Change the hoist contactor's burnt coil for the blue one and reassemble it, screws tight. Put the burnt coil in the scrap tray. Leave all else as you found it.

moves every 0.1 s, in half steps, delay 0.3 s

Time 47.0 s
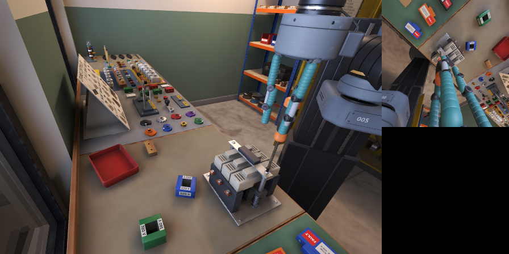C533 R550549337499600499413498452038e601448352

R511496507500604500500
R514500503500618500500
R514500501500620500500
R514500499500622500500
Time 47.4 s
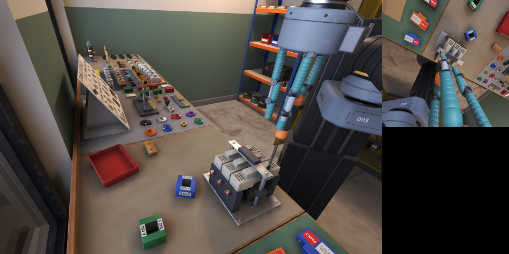C533 R551547338498600499400498492038e604449351

R514500495500620500500
R511500491500620500500
R509498489500620500500
R507500487500622500500
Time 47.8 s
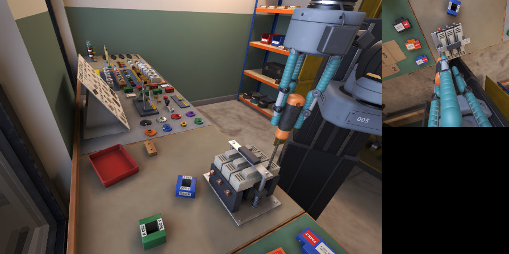C533 R554547338499600501431498572038e607448346

R505500488500622502500
R501500486498622502500
R497498486498620502500
R495500486498620500500
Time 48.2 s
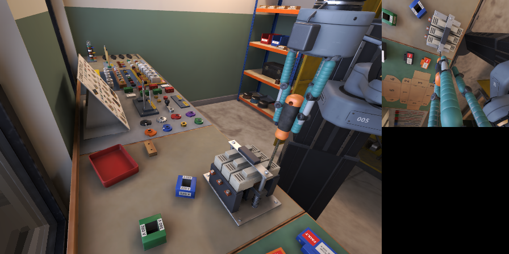C533 R556547335501600502513498599038e608449342

R491500489500622500500
R489500491500622500500
R489500493500620502500
R488500495500620502500
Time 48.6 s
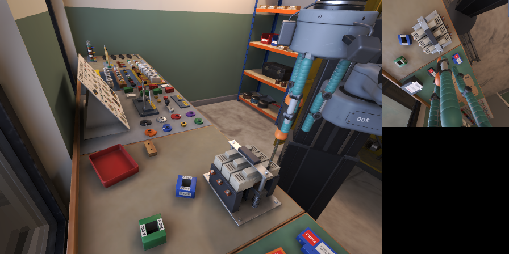C533 R555547332502600501585498552038e607449340

R486498499500622502500
R486500503500622502500
R486502505500612500500
R492510503500570500500
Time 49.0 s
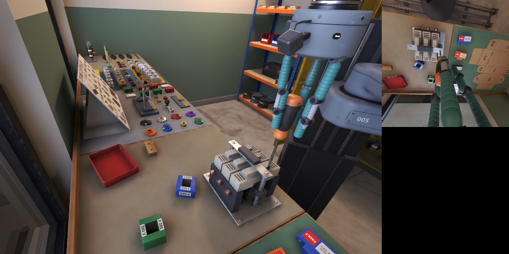C533 R553547331502600499594498466038e605450338

R498516500500526500500
R502512500
hold
hold
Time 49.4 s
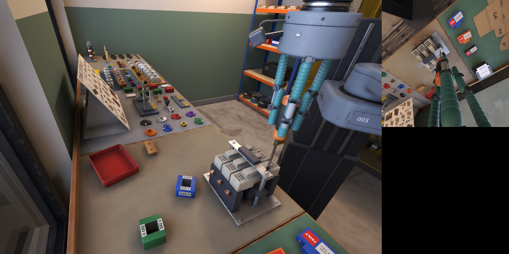C533 R550549332501600498554498416038e603450337

R500504500500500500500
hold
hold
R504504498500450500500
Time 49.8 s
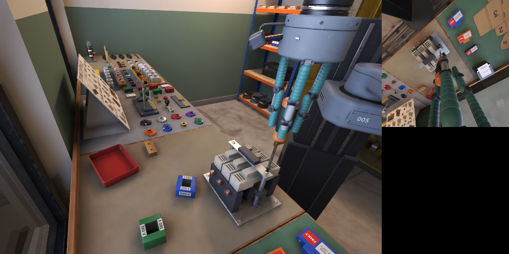C533 R551549332501600498553498415038e603451337

R510504495500404500500
R512504497500384500500
R512504501500382500500
R512504503502380500500
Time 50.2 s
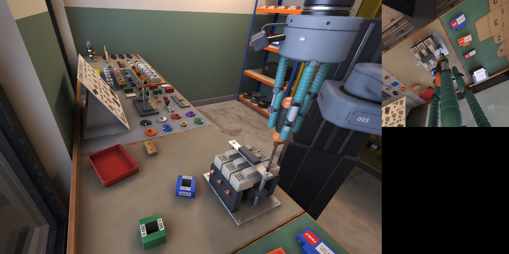C533 R551549331501600498571498429038e603450337

R512504505502382500500
R511504507500382500500
R509504511500382498500
R505502512502382498500
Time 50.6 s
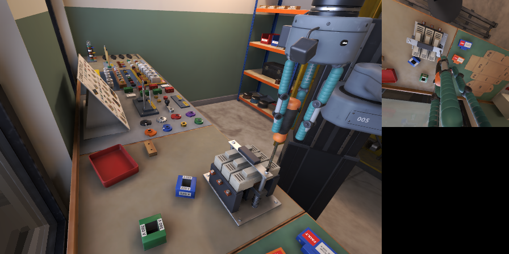C533 R554549331502600500600498507038e605450338

R503502512502380498500
R501502514502382500500
R499502514502382500500
R497502514502382500500
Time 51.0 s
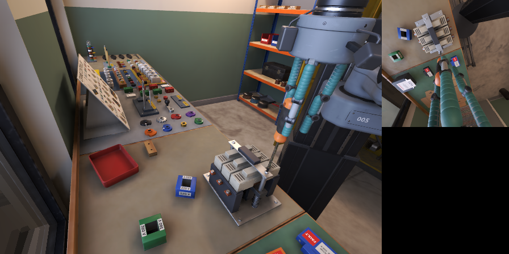C533 R556549334501600501560498580038e607449340

R493502513502384498500
R491502511502384498500
R489502509502384500500
R489502507502384500500
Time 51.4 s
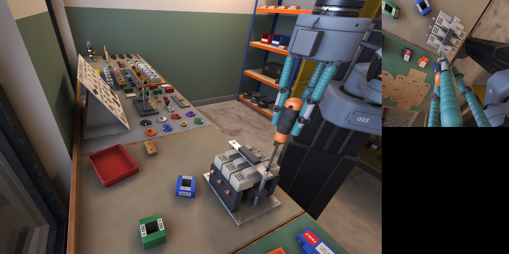C533 R555549336499600501478498598038e608449343

R486502503502384500500e487500509
R486502499502384500500
R486502497502384502500
R488502495502384502500
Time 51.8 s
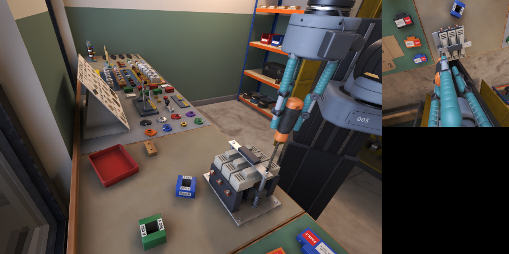C533 R553549338498600500412499547038e606448347

R489502495502394500500
R494500497500440500500
R498498500500492502500
R502490502500524502500
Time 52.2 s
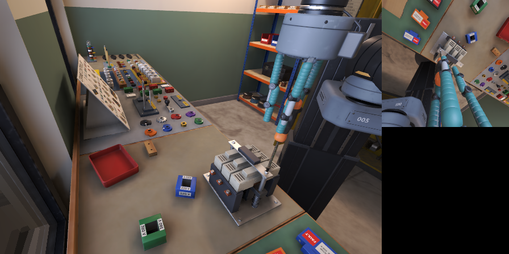C533 R550549337498600499406498465038e603448350

R504484504502544502500
R507488505500576500500
R511496505500604500500
R514500503500618500500
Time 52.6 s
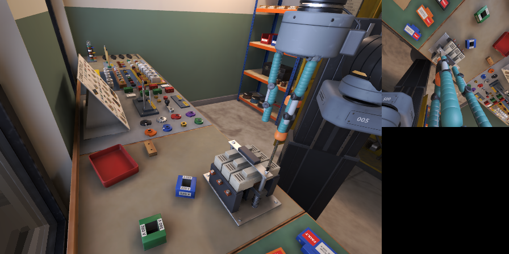C533 R550548337498600499408498461038e603449351

R516500501500620500500
R514500497500620500500
R512500495500620500500
R511500493500622500500
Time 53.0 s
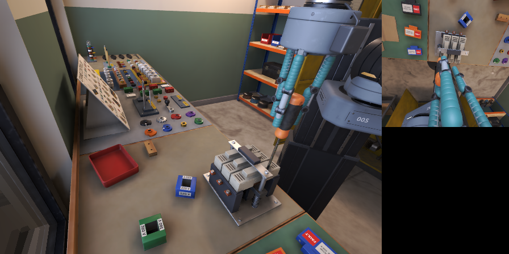C533 R553547338498600501407498535038e606448348

R511500489498620500500
R507500487498620502500
R503500486500622502500
R501500486500622500500
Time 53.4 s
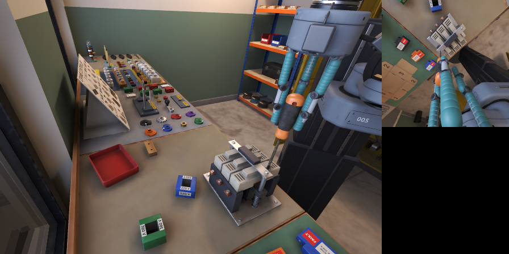C533 R555547337500600502469498595038e608448344

R499498486498620500500
R495500488498622502500
R493500489500622502500
R489500491500620500500
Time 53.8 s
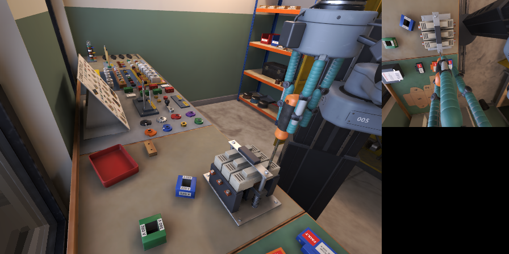C533 R556547334502600502555498584038e608449341

R487500493500620500500
R486500495500620502500
R486498499500620502500
R488498501500622502500
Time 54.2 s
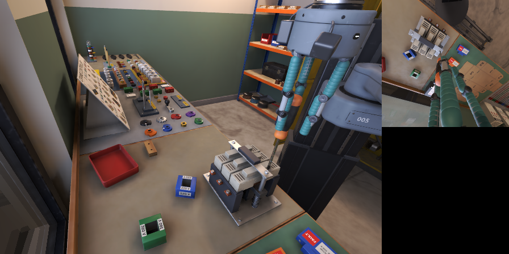C533 R554547332503600500600498510038e606449338

R488502505500614500500
R492510503500572500500
R498516502
R500512500
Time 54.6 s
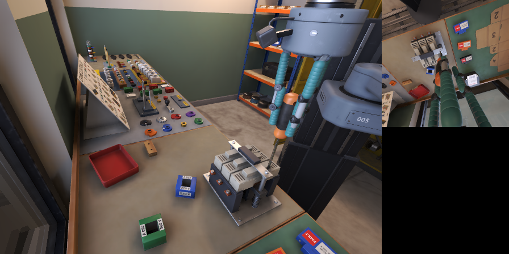C533 R551547331502600499570498429038e604450338

R500504500500500502500
hold
hold
R504504498500452500500
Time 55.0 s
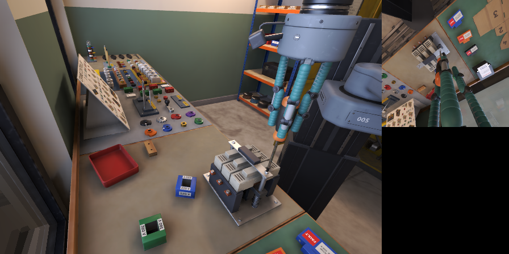C533 R551549332501600498553498415038e603451337

R510504495500404500500
R512504497502382500500
R512504499500380500500
R512504503500382500500
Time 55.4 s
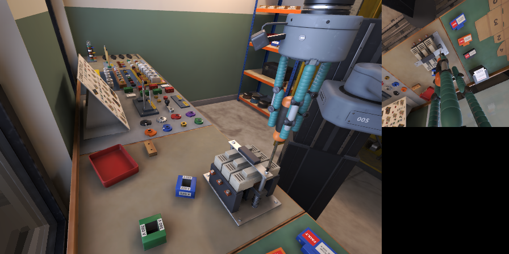C533 R551549332501600498563498422038e603450337

R512504505500382500500
R511504507502382498500
R509502509502382498500
R505502514500382498500
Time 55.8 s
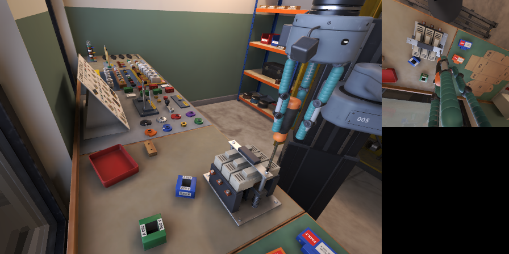C533 R554549332501600500600499507038e605450338

R503502516500380498500
R501502514502380500500
R499502512502380500500
R497500512502386498500
